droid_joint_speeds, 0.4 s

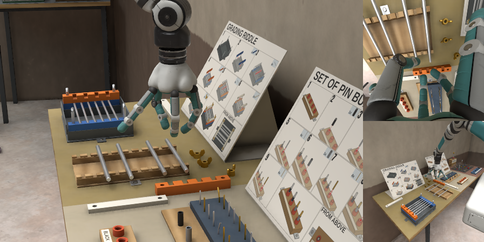R joints 35 59 75 1 47 35, 590 -362 121, 0 2 -100, 34 -94 -2, 33, tips 0 -25 147, 112 -37 130, 15 20 146, -14 20 147, -113 -37 129. Torso joints 861. Base. Camera 145 -1547 578, 34 88 -33, 93 -37 -1

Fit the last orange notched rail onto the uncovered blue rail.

[0.19, 0.50, -0.83, -0.02, 0.32, 0.80, 0.79, 0.000, 0.000, 0.000, 0.000, 0.000, 0.000, 0.000, 0.000, 0.000, 0.000, 0.000, 0.000, 0.000, 0.000, 0.000, 0.000, 0.000, 0.000, 0.000]
